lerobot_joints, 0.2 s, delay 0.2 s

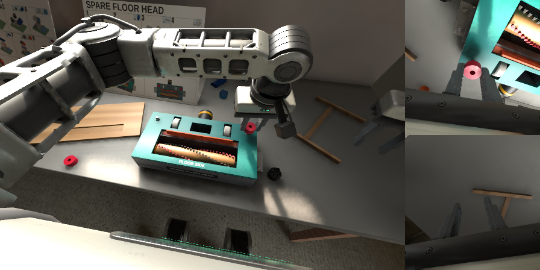R joints 98 78 -97 118 -89 89 -122, 366 -339 116, 0 0 -100, 30 95 0, 40. L joints 83 2 -86 94 74 -95 96, 394 -72 96, 16 1 -99, -10 100 -1, 28. Torso joints 325. Base. Head 9 55. Camera 112 11 428, 57 9 -81, 16 -99 0
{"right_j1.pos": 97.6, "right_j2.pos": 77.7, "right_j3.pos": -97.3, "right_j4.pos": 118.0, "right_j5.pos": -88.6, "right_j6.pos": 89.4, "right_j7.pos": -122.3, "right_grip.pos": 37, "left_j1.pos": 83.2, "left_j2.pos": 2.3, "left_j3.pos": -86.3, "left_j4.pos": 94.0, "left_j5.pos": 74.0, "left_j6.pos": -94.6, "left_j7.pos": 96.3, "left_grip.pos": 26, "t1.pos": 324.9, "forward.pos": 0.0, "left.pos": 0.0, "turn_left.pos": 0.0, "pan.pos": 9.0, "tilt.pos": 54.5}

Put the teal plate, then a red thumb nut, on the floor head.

{"right_j1.pos": 97.6, "right_j2.pos": 77.6, "right_j3.pos": -97.2, "right_j4.pos": 118.0, "right_j5.pos": -88.7, "right_j6.pos": 89.4, "right_j7.pos": -122.1, "right_grip.pos": 37, "left_j1.pos": 82.8, "left_j2.pos": 2.3, "left_j3.pos": -86.6, "left_j4.pos": 93.9, "left_j5.pos": 73.7, "left_j6.pos": -94.4, "left_j7.pos": 96.2, "left_grip.pos": 0, "t1.pos": 324.9, "forward.pos": 0.0, "left.pos": 0.0, "turn_left.pos": 0.0, "pan.pos": 9.2, "tilt.pos": 54.5}
